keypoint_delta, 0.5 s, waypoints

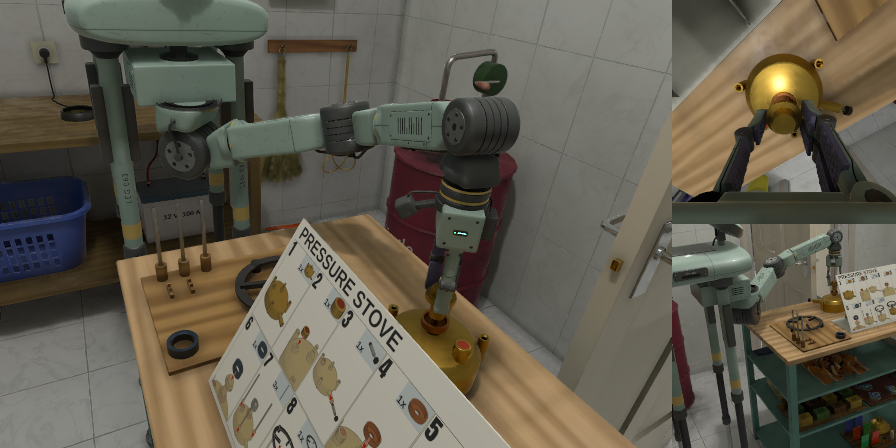R 184 406 549, 0 100 0, 18 0 98, 43. Base. Camera 563, 4 49 87, 100 -7 0

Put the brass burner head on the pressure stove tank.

R500501500474500522525500477 B500500500
